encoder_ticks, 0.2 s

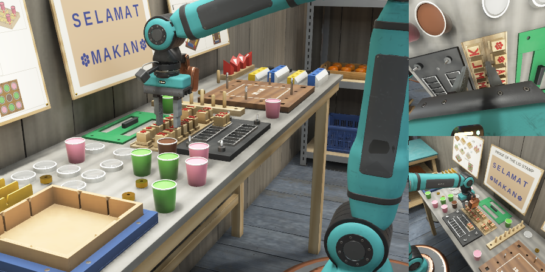R joints 1 -9 119 0 70 93, 546 -9 65, 1 -1 -100, 100 -6 1, 39. Camera -34 1165 455, 36 -88 -31, -93 -38 -1
2058,1945,3402,2044,2839,3102,39

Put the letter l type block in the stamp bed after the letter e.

2058,1949,3410,2044,2826,3102,39
